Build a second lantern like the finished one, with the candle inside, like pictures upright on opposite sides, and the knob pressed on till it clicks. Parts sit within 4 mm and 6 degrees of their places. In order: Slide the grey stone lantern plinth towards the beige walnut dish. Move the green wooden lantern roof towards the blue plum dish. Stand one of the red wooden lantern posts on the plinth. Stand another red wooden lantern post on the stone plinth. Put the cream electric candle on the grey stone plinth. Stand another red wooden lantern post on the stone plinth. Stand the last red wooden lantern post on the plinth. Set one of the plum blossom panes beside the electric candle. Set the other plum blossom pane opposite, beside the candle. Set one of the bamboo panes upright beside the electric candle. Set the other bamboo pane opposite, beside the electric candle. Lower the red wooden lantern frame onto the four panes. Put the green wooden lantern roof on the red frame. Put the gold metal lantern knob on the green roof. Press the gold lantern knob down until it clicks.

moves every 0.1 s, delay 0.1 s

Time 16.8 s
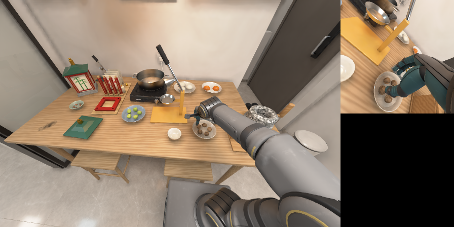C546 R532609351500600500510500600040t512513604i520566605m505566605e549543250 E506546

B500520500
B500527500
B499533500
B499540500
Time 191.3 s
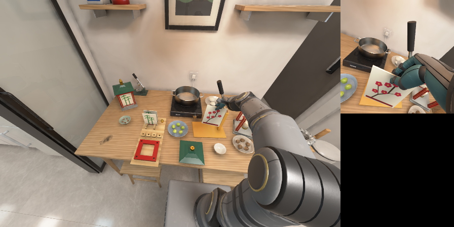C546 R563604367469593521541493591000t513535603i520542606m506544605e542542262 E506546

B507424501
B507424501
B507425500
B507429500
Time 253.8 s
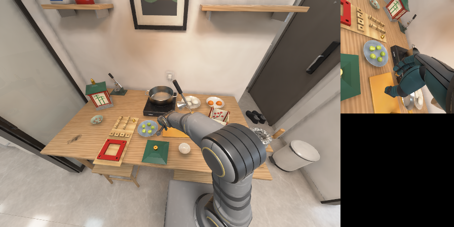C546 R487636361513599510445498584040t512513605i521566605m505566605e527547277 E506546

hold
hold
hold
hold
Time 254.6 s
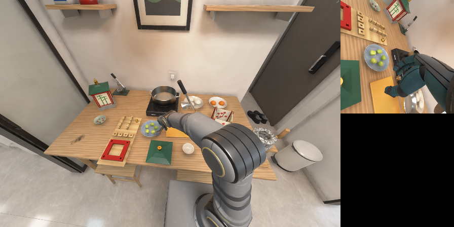C546 R487636361513599510445498584040t512513605i521566605m505566605e527547277 E506546

R470516493498489501500
R459522491498484502500i500503500
R449527488498481503500
R445529488497480503500
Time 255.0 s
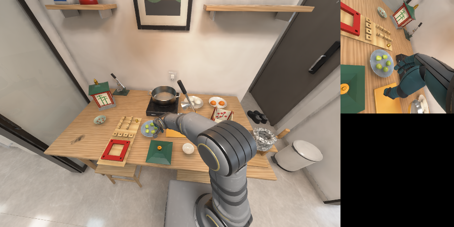C546 R478641359511599510436499577049t512508605i520570605m505570605e525549281 E506546

R443530487497479503500
R443530487496479503500
R444529487497479503500
R444529488496479502500
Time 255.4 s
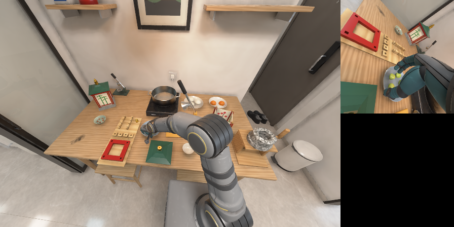C546 R458652354506599509419500559050t512508605i520570605m505571605e521556293 E506546

R444529488497479502500
R443530488496479502500
R444530487496479502500
R444529487496479502500
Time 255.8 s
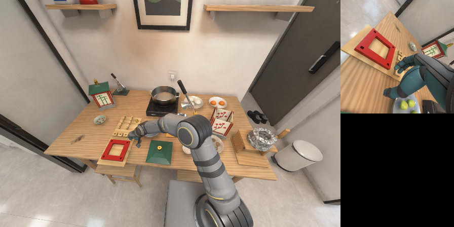C546 R438662350502600505407500537050t512508605i520570605m505571605e515569304 E506546

R450527489497481501500
R458525491498484501500
R473521494499490501500
R487518496499495501500
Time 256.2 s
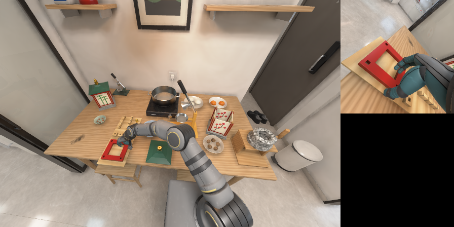C546 R420672345501600501401500514050t512508605i520570605m505571605e507588310 E506546

R497510499
hold
hold
hold
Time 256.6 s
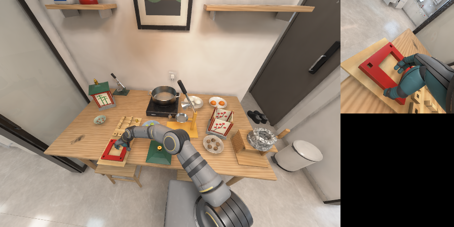C546 R416677345500600500400500510050t512508605i520570605m505571605e504595310 E506546

R500504501
R500510501
R500518501
R500522501
R501520501
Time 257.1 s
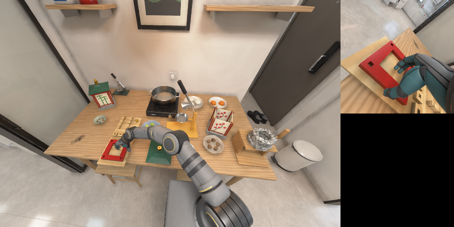C546 R416680345500600500400500510050t512508605i520570605m505571605e504597311 E506546

R501515501
R501507501
hold
hold
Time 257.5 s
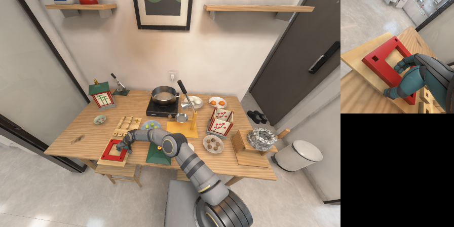C546 R416686345500600500400500510050t512508605i520570605m505571605e503602311 E506546

hold
Rt501505500i500494500m500495500
hold
Rt500505500m500495500
Rt500504500i500495500m500495500
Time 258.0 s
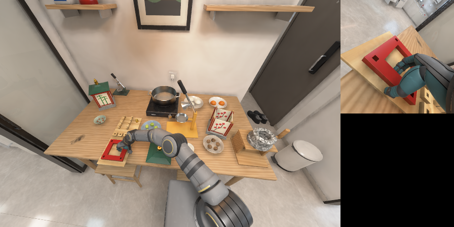C546 R416686345500600500400500510042t513512605i520566605m505567605e503602311 E506546

Rt500504500i500495500m500495500
Rt500504500m500495500
Rt500504500i500496500m500495500
Rt500504500i500496500m500495500
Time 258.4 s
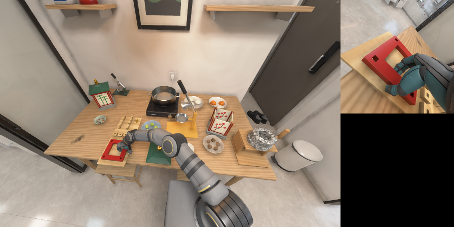C546 R416686345500600500400500510032t513516605i520561605m505561605e503602311 E506546

Rt500504500i500496500m500495500
Rt500501500i500501500m500499500
Rt500507499i500498500m500498499
Rt501513497i499495499m500496498
Rt501515496i499493498m500494497
hold
R501495500t501515496i499492498m500492497
R501487500m500492498
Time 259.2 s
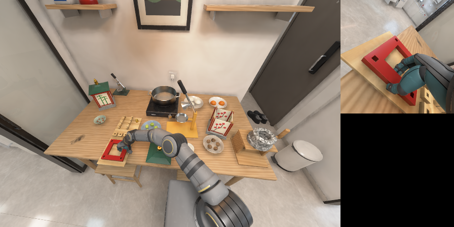C546 R416686345500600500400500510026t513519604i520558605m505558605e503602311 E506546

R501481500
R501480500
R501483500
hold
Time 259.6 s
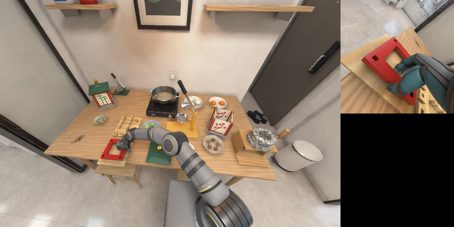C546 R416681345500600500400500510026t513520604i520558605m506558605e503599311 E506546

hold
hold
R503491499
R507482497500502500500
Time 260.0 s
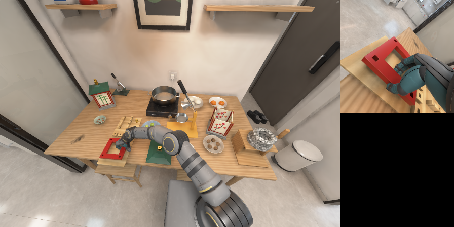C546 R416679345500600500400500510026t513520604i520558605m506558605e504597310 E506546

R514465493500504501500
R521452490500505501500
R525442489500506501500
R527438488500506500500
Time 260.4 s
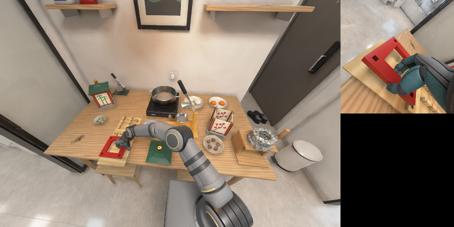C546 R420669343499600500401499514026t513520604i520559605m506559605e508586310 E506546

R526438487500507500500
R527437487500507500500
R527437487500507500500
R527437488500506500500
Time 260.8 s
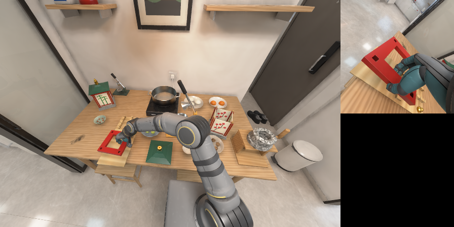C546 R429648339499600501402499522026t513520604i520558605m506559605e517566302 E506546

R526437487499506500500
R526437488499506500500i500492498m499491497
R526437487499507500500
R527437487500507500500
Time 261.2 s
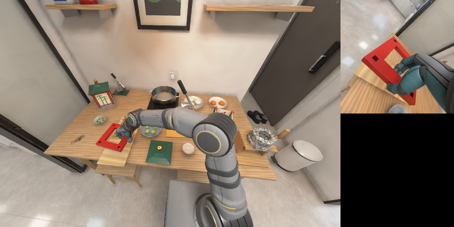C546 R438627335499600501404499529026t513520604i520558605m506558605e526553290 E506546

R527437487500507500500
R529437488500507500500
R532439490500508500500
R537443492500510501500
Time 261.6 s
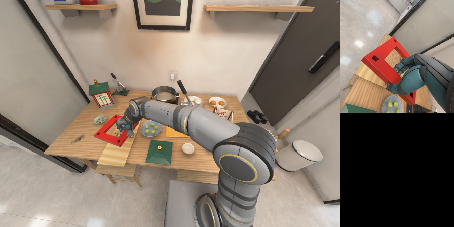C546 R447605330499600501407499538026t513520604i520558605m505558605e533545274 E506546

R545449495500512501500
R552456498500514501500
R559467503500516500500
R563478508500518500500
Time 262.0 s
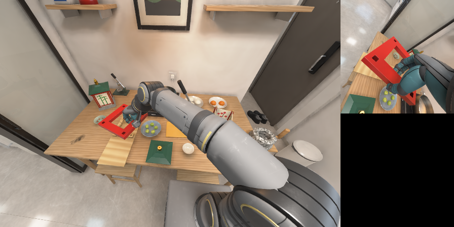C546 R461587328499600501413498550026t513520604i520558605m505558605e535542256 E506546

R566489512500520500500
R568495514500521500500
R568498514500521501500
R568498515500520500500
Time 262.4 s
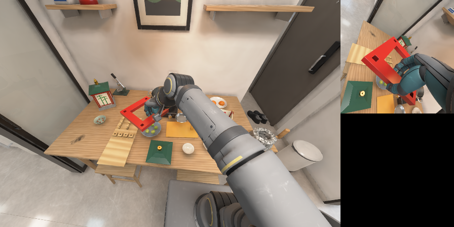C546 R483582331499600502427498569026t513520604i520558605m505558605e535544243 E506546

R568499515500520500500
R568499515500520500500t502514497
R568500514501520500500
R567499514501520500500
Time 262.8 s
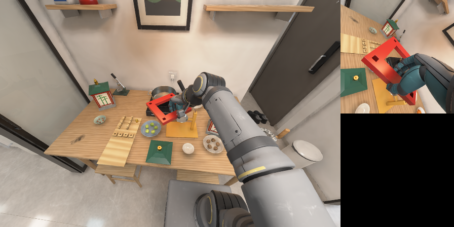C546 R507582336498600502446497584026t513520604i520558605m505558605e534545238 E506546

R567499515501520499500
R567499515500521500500
R567500516501521500500
R566502516501521500500
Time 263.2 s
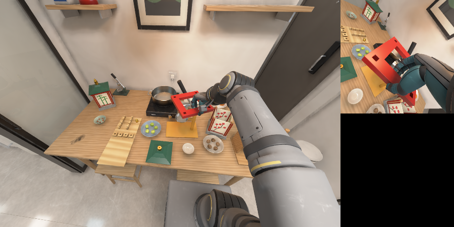C546 R530582341499600503468497595026t513519604i520558605m505558605e534545239 E506546

R564508518501520499500
R562515522501519499500
R556525526501518499500
R551532529501516500500
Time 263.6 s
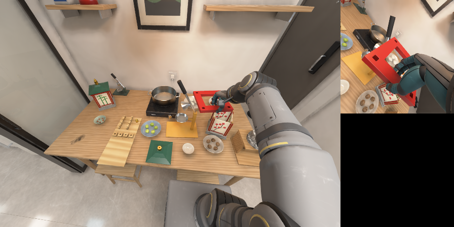C546 R553584348500600504493496600026t514519604i520558605m505558605e535544245 E506546

R544539531501515500500
R538544533501513500500
R533549534500512499500
R530551535500511499500
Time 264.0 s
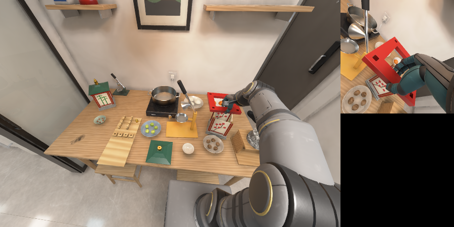C546 R569597358500600504512496599026t514519604i520558605m505558605e540542258 E506546

R528552534501510499500
R528551535501510499500
R527551534501510500500
R527550534501510500500
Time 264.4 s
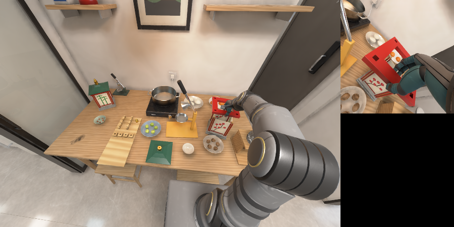C546 R580615369501600504524496597026t514519604i520558605m505558605e547544273 E506546

R524548531501509500500
R520543526501508499500
R512534517
R505524509
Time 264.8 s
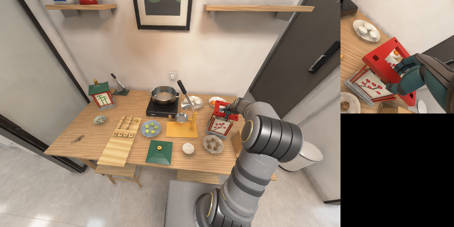C546 R589632380502600504536496593026t514519604i520558605m505558605e553552288 E506546

R500512503
R499505501501500500500
hold
hold
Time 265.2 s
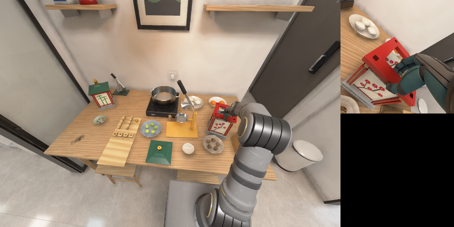C546 R590638382502600504537495593026t514519604i520558605m505558605e555554292 E506546

R500499500501500499500
hold
hold
hold
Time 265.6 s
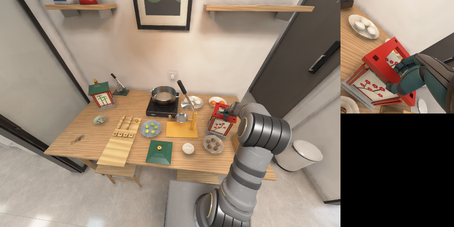C546 R590638382503600505537494593026t514519604i520558605m505558605e554554292 E506546

R500502499
R499505498500499500500t500514497
R499508498
R500507499
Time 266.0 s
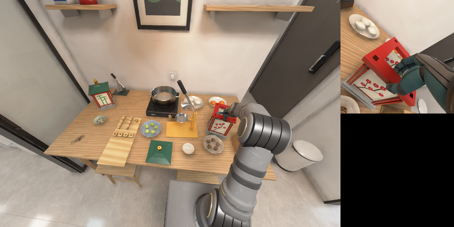C546 R590639382503600505537494593026t513519604i520558605m505558605e554554292 E506546

R500505500
hold
hold
hold
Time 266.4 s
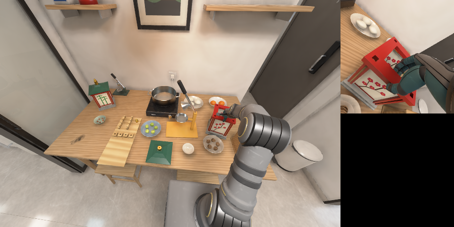C546 R590641382503600505537494593026t513519604i520558605m505558605e555555293 E506546

R500501500500501499500
R500504500
R499507500
R500507500
R500505500500500500500
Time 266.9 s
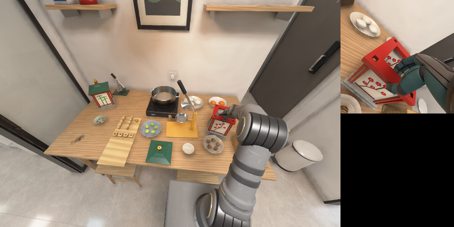C546 R590643382504600504537494593026t513519604i520558605m505558605e554555294 E506546

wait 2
Rt500511498i499494499m500493497
Rt500504499i500498499m500498499
Rt500499500i500501500m500501500
Rt500499500i500501500m500501500
Rt500498500i500502500m500502500
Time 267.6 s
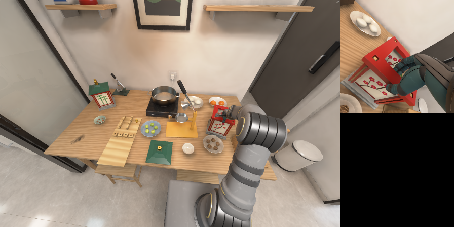C546 R590644382504600504537495593029t513518604i520559605m506559605e555556294 E506546

Rt500498500i500503500m500502500
Rt500494500i500506500m500507500
Ri500507500m500507500
hold
hold
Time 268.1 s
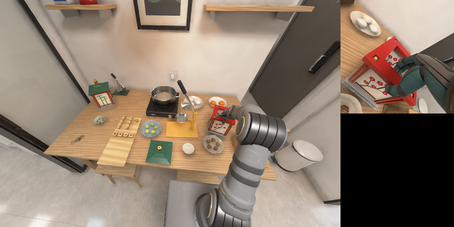C546 R590644382504600504537494593039t513513604i520565605m506565605e555556294 E506546

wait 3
R500499500
R500498500
R500497500
R500494500
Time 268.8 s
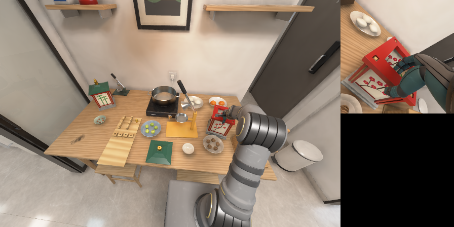C546 R590644382504600504537494593043t513511604i521568605m506567605e555555294 E506546

R499486499
R494478498
R481478494499499500500
R466483488499497501500
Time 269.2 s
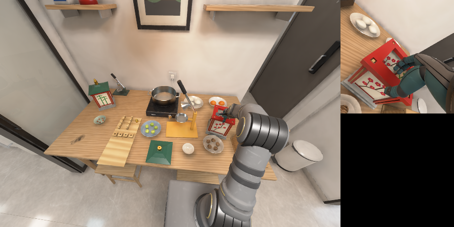C546 R589640382504600505537494593043t513511604i521568605m506567605e553554292 E506546

R451489484499496501500
R443492481499496501500
R439493480499495500500
R438493479499495500500
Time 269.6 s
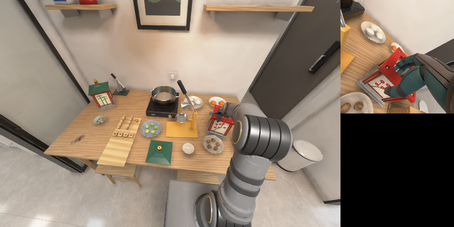C546 R574635377503600504534495594043t513511604i521568605m506567605e545549286 E506546

R439494479499495501500
R438497479499496501500
R438501479499495501500
R437505479499495501500
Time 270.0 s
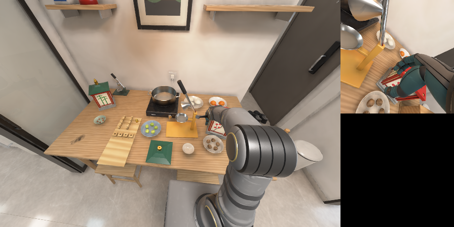C546 R553633369502600503528496596043t513511604i521568605m506567605e538545276 E506546

R438509480499495501500
R439514480499496501500
R440519481499496501500
R442523480499496501500
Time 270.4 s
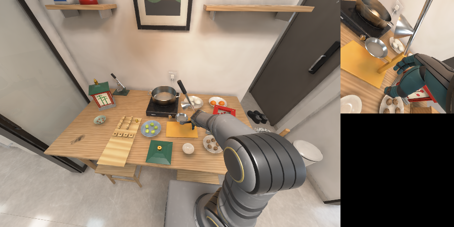C546 R531635362502600503523497597043t513511604i521568605m506567605e535544271 E506546

R443526481499496501500
R445529481499496501500
R445530482499496501500e471509510
R446531482499496501500
